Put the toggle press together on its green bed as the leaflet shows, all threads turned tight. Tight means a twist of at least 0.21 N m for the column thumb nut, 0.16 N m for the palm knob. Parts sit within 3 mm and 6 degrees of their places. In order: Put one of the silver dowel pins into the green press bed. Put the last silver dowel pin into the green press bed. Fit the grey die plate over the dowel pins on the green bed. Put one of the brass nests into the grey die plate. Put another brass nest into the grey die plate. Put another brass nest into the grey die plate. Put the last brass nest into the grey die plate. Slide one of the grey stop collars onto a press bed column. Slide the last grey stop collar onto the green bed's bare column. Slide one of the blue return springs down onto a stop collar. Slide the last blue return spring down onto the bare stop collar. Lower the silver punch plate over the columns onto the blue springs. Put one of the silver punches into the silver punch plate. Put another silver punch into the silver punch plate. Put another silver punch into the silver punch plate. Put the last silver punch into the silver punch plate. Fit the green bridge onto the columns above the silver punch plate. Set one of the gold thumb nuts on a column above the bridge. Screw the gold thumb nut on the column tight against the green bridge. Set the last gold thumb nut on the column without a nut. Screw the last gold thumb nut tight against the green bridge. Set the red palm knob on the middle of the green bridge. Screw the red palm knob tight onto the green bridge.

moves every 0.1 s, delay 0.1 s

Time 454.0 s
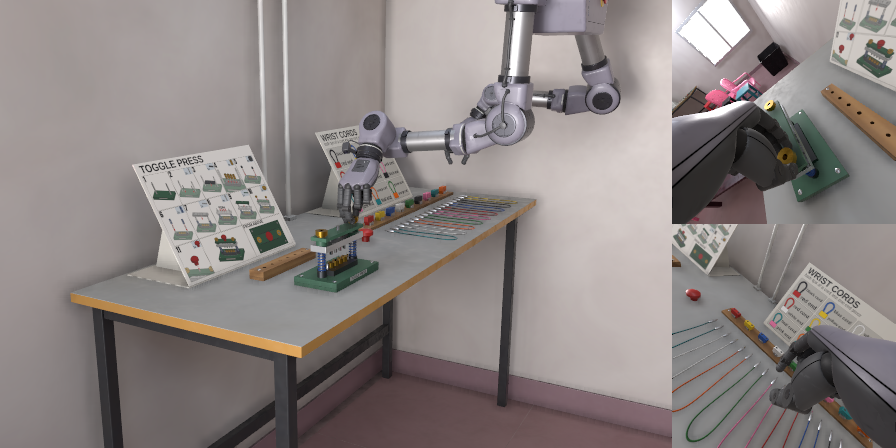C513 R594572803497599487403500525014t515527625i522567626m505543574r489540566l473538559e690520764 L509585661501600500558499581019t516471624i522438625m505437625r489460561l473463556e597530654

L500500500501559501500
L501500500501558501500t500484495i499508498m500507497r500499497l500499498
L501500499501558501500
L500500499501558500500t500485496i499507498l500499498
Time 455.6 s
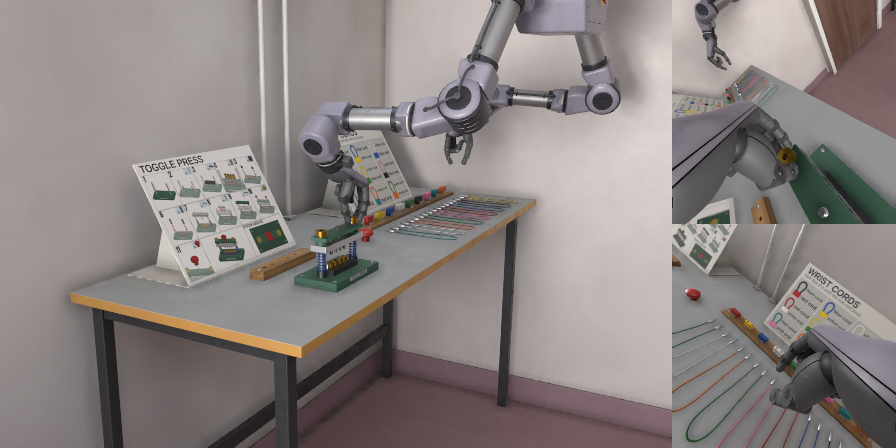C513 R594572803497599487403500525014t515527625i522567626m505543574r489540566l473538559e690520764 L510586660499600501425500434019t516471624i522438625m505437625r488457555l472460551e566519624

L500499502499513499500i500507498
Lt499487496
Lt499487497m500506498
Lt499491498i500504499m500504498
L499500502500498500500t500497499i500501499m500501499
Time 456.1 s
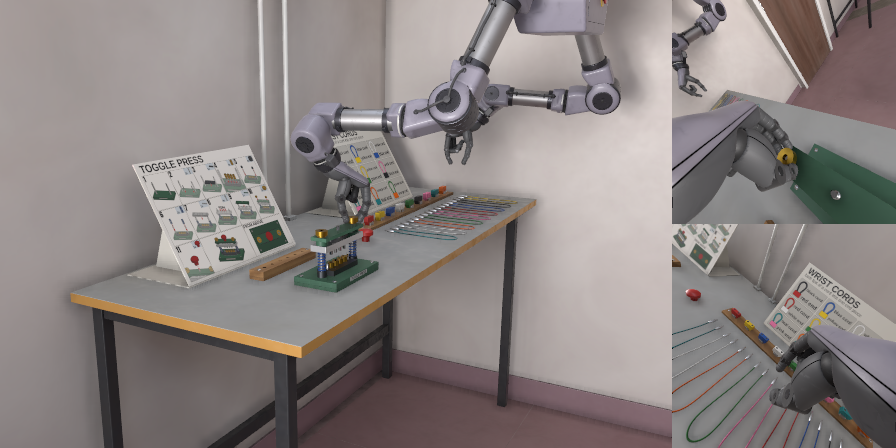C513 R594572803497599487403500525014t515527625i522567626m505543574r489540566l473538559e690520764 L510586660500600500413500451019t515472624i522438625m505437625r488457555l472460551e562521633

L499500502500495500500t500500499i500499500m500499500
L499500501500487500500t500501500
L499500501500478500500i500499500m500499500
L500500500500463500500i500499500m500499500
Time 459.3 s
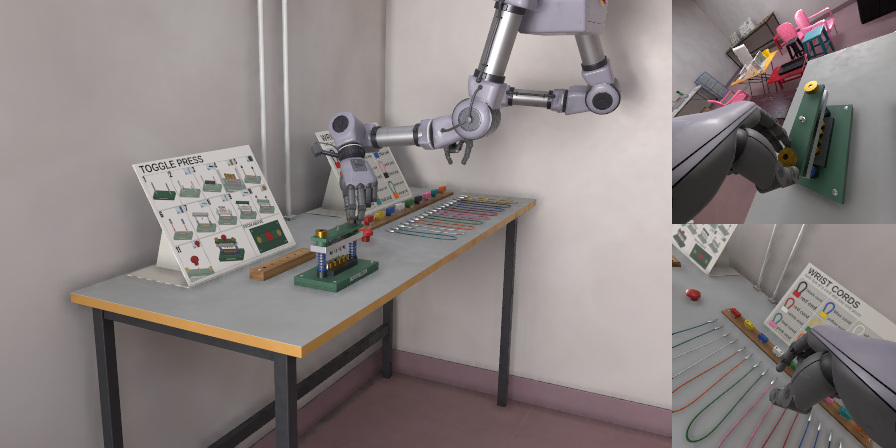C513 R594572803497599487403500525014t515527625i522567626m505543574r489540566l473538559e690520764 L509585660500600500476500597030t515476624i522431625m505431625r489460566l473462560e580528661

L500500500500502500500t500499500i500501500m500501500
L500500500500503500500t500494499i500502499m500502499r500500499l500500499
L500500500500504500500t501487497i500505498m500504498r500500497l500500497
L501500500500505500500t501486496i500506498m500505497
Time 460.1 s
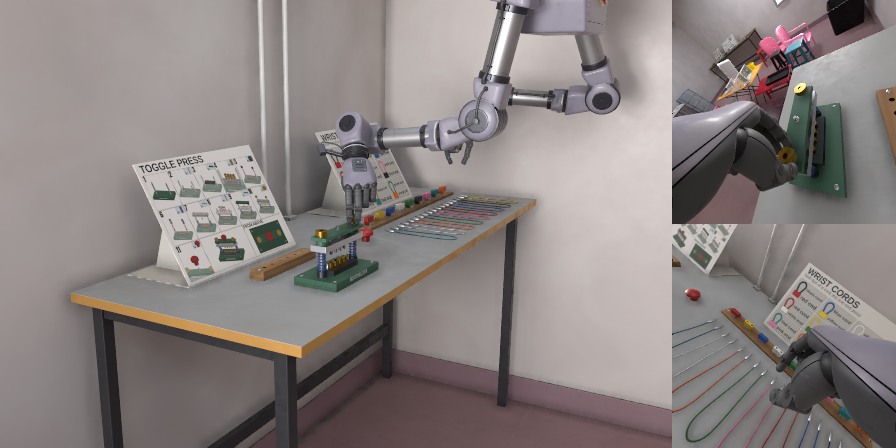C513 R594572804497599487403500525014t515527625i522567626m505543574r489540566l473538559e690520764 L509586660501600500497500600020t515471624i522436625m505437624r489460562l473462556e585529660

L500500500500556500500r500499497l500500498
L500500500500558500500l500499498
L500500500500558501500
L500500500501557501500r500499498l500499498
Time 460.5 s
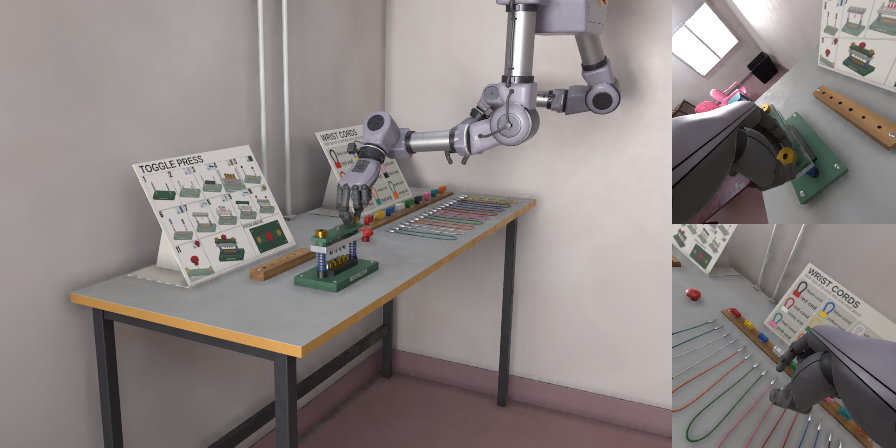C513 R594572803497599487403500525014t515527625i522567626m505543574r489540566l473538559e690520764 L509586661501600500559499580020t515471624i522436625m505437624r488459559l473462554e602530650

L500500500501557501500
L500500500501557501500
L500500500501557501500r500499499l500499499
L499500500501558500500
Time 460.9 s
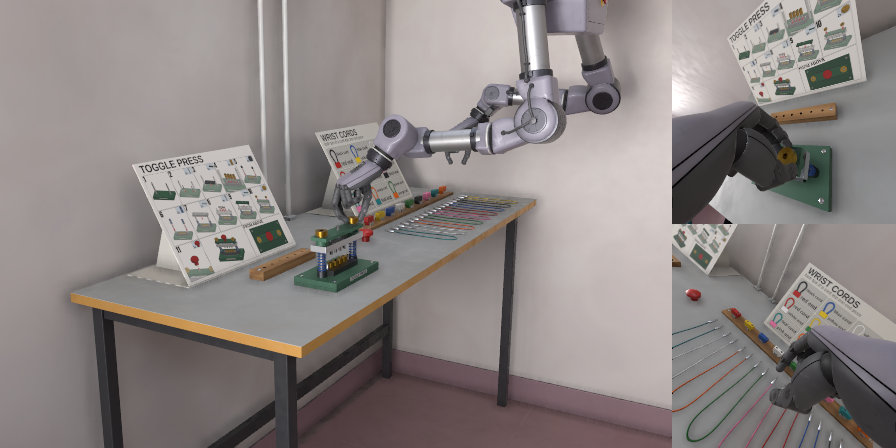C513 R594572803497599487403500525014t515527625i522567626m505543574r489540566l473538559e690520765 L509586661501600499600499499020t515471624i522436625m505437624r488458556l473461552e608527630

L499500500501557500500
L500500500501558499500
L500500500501557499500
L500500500501559499500
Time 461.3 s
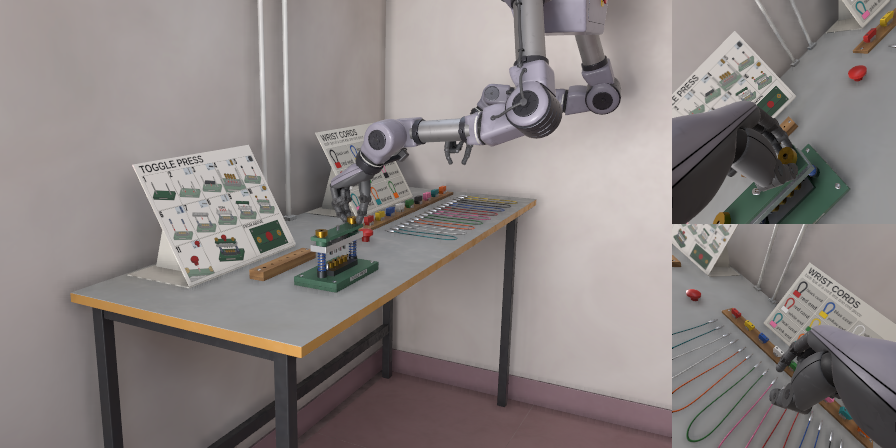C513 R594572803497599487403500525014t515527625i522567626m505543574r489540566l473538559e690520764 L509586661500600498567499426020t515471624i522436625m505437624r488457556l472460551e596520610

L500500500502557499500
L500500500501557498500
L500500500501557498500
L500500501500557499500
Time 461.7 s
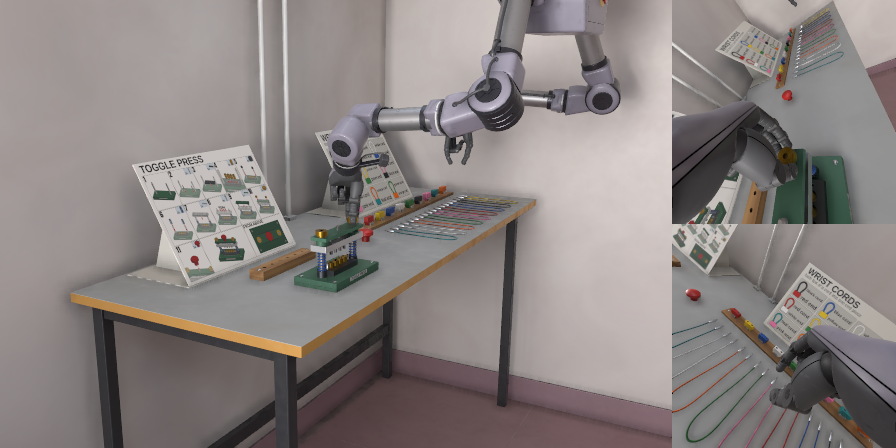C513 R594572803497599487403500525014t515527625i522567626m505543574r489540566l473538559e690520764 L509586660499600499488499401019t515471624i522436625m505437624r488457556l472460551e576516609

L500500500500558499500
L500500501500554498500
L500499501500534498500
L500499501499514499500
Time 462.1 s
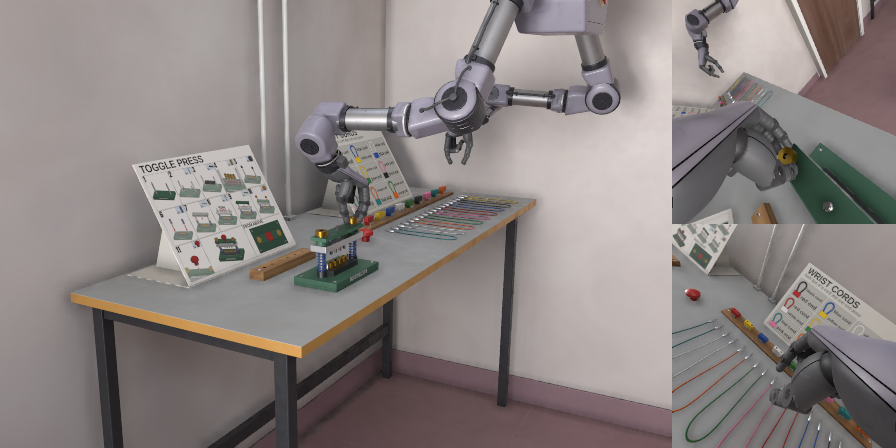C513 R594572803497599487403500525014t515527625i522567626m505543574r489540566l473538559e690520764 L509586660499600501420500440019t515471624i522436625m505437624r488457556l472460551e563520629

hold
hold
L501500501500498499500t501487497i499507498m500504499
L501500501500495500500t500496499i500502499m500502499
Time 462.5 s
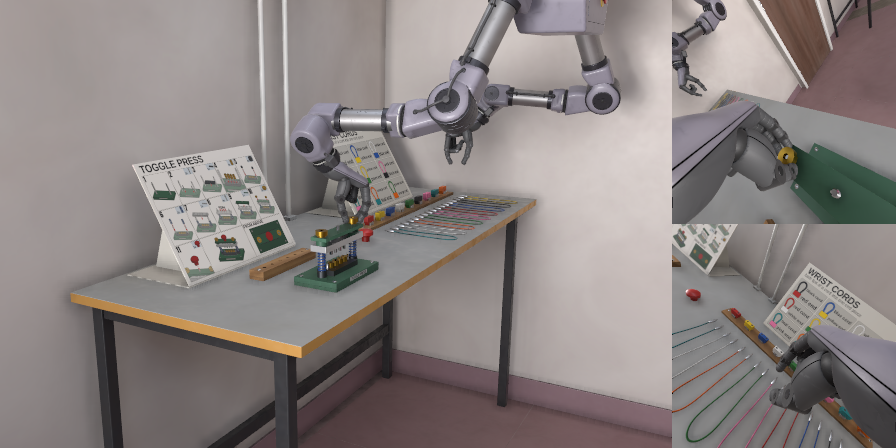C513 R594572803497599487403500525014t515527625i522567626m505543574r489540566l473538559e690520764 L509586660500600500413500451020t515471624i522436625m505438624r488457556l472460551e562520633

L500500501500488500500t500501500i500499500m500499500
L500500501500478500500
L500500500500463500500i500499500m500499500
L501500500500450500500t500500499i500499500m500498500
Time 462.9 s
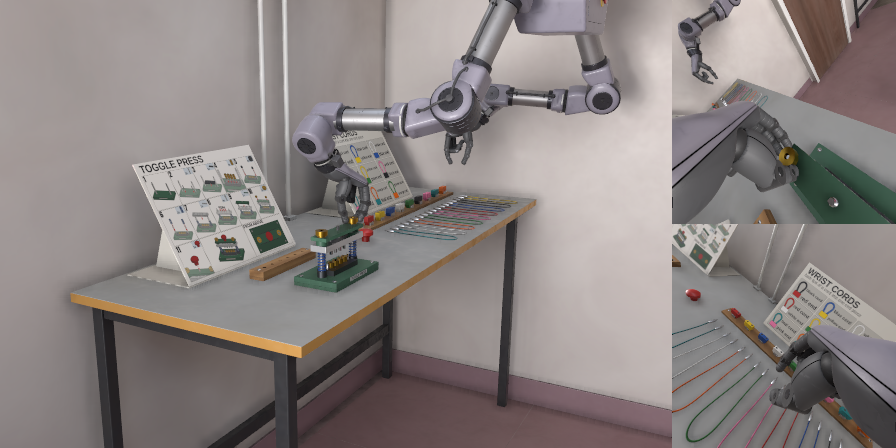C513 R594572803497599487403500525014t515527625i522567626m505543574r489540566l473538559e690520764 L509586661500600500424500435023t515474624i522435625m505437624r488457556l472460551e563520628

L501500499501444500500t501502500i500497500m500497500
L500500500501441501500t500505500i501493500m500493500r500501503l500501502
L500500500501441501500i501494500r500502506l500501504
L501500501501442501500t500502500r500503507l500501504
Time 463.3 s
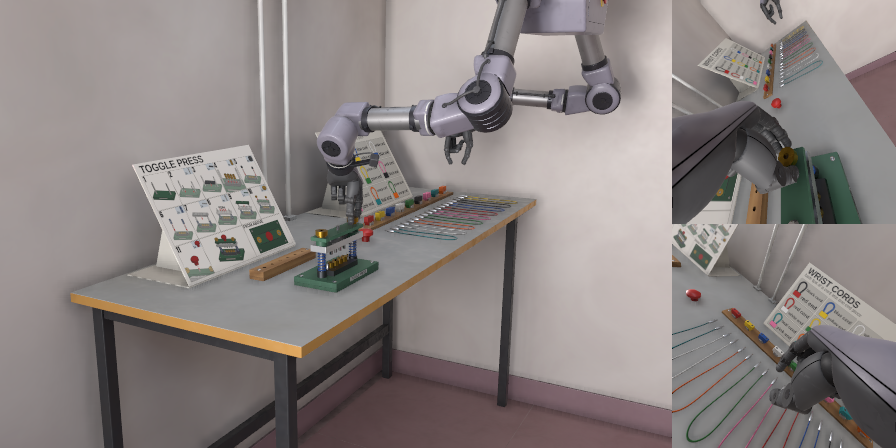C513 R594572803497599486403500525014t515527625i522567626m505543574r489540566l473538559e690520765 L509586660500600498491499400029t515476624i522432625m505433625r488458556l472461551e576517610

L500500501501443501500r500501506l500501505
L499500501501443501500r500500504l500501504
L499500500500441501500r500500503l500501504
L500499500499442502500
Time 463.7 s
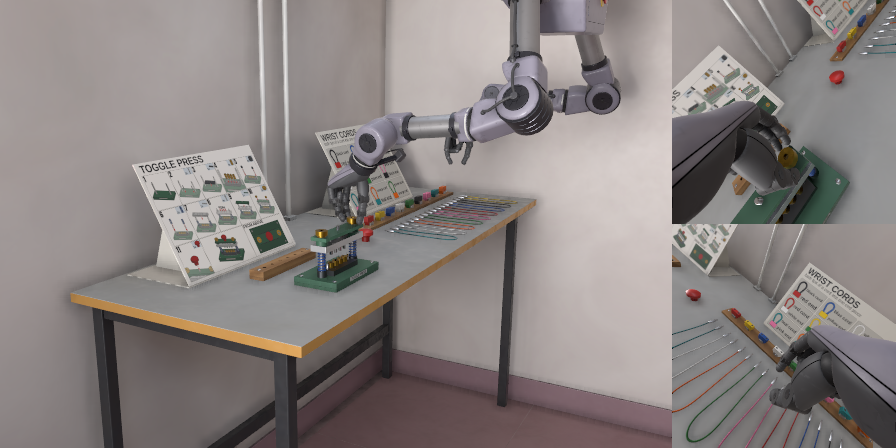C513 R594572803497599487403500525014t515527625i522567626m505543574r489540566l473538559e690520764 L509586661502600500568499427035t515478624i523428625m505429625r489460564l473462557e595519609

L500499501499442502500
L499500501499442501500
L499500500499441500500
L499500500498441500500
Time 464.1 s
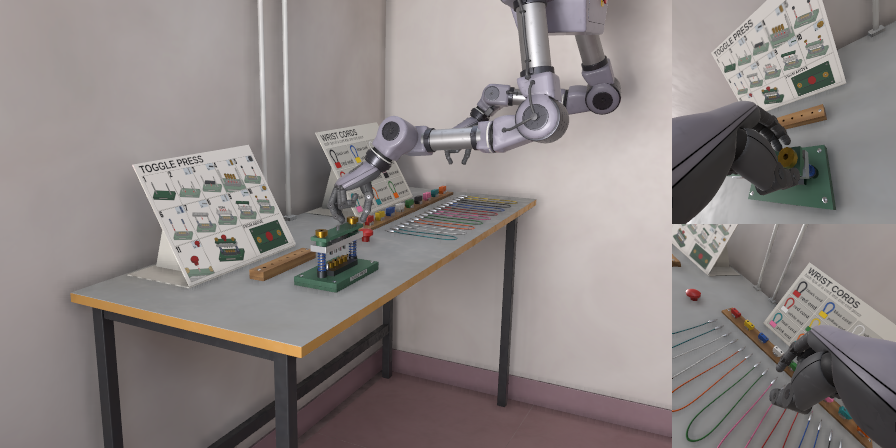C513 R595572803497599487403500525014t515527625i522567626m505543574r489540566l473538559e690520764 L509586661501600501600499502035t515478624i523428625m505429625r489460566l473463560e608527630

L500500500498442500500
L500500500498441500500
L499500499498441500500
L499499499498442499500
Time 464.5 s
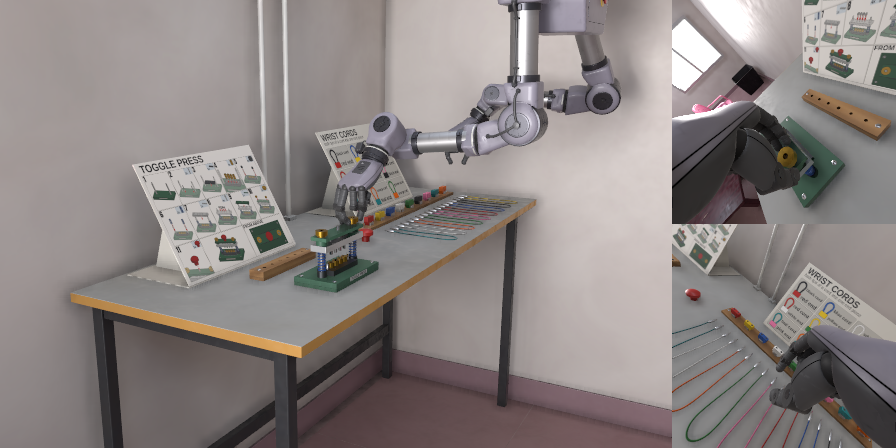C513 R594572803497599487403500525014t515527625i522567626m505543574r489540566l473538559e690520764 L509586660500600502564498577035t515478624i523428625m505429625r489460566l473463560e601530650

L500499500499443499500
L500499500499446499500
L500499500498466499500
L500498499499487498500
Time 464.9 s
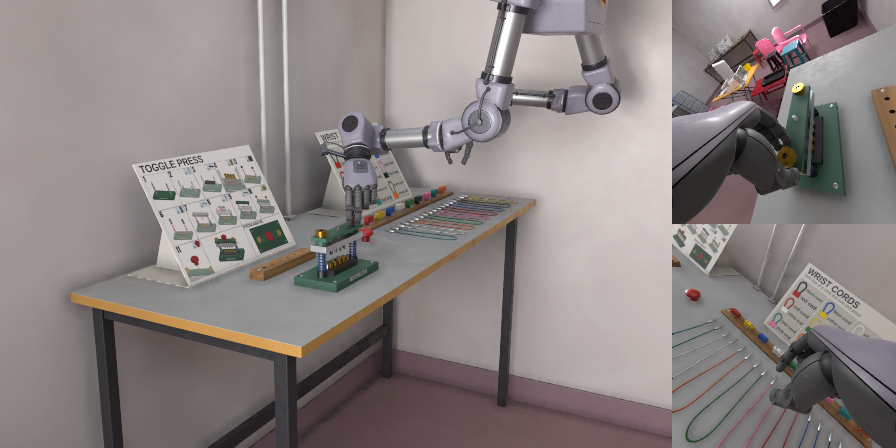C513 R594572803497599487403500525014t515527625i522567626m505543574r489540566l473538559e690520764 L509586660499600501486499599035t515478624i523428625m505429625r489460566l473463560e583529660

hold
hold
L500500500499501500500t500499500i500501500
L500500500499502500500t500496500i500504500m500504500
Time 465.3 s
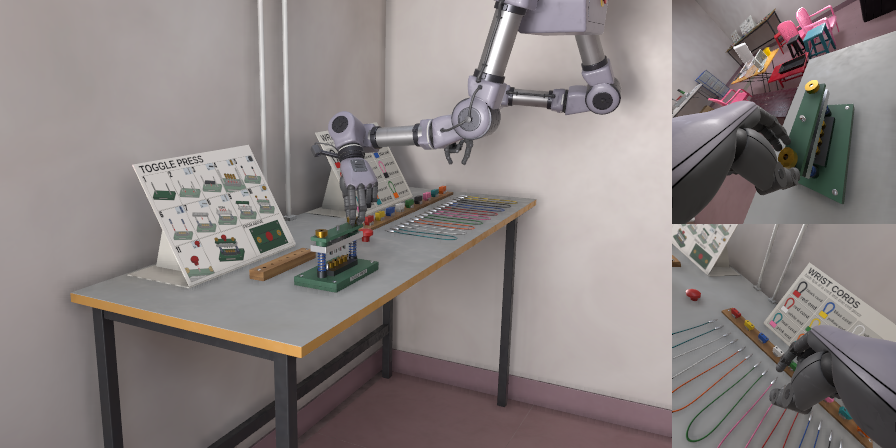C513 R594572803497599487403500525014t515527625i522567626m505543574r489540566l473538559e690520764 L509586660500600501475500597035t515478624i523428625m505429625r489460566l473463560e580528661

L500500500500503500500
L500500500t500497500i500504500
L500500500500502500500t500497500i500504500m500504500
L500500500500503500500i500504500
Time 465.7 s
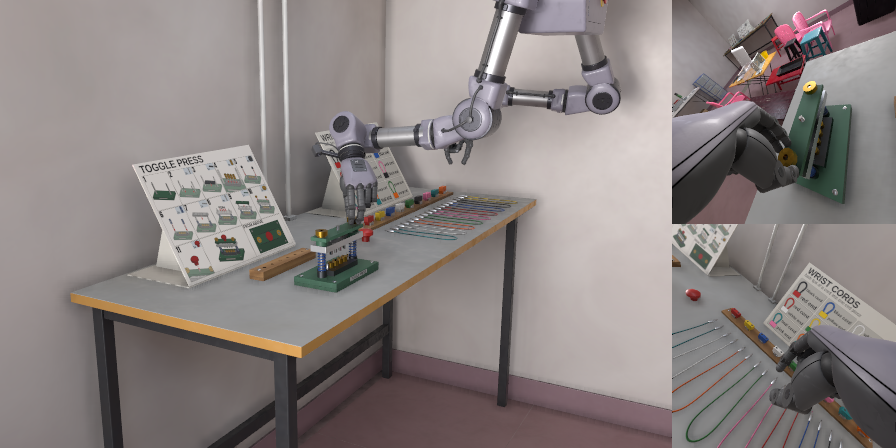C513 R594572803497599487403500525014t515527625i522567626m505543574r489540566l473538559e690520764 L509586660500600500478500597027t515474624i522432625m505432625r489460566l473463560e580528661

L500500500500504500500t499497500i500504500m500504500
L501500500500505500500t500499500i500500499m500499500
L500500500500511500500t500492498i500502499m500502499r500500498l500500498
L500501500500520500500t501486496i500505498m500505498r500500497
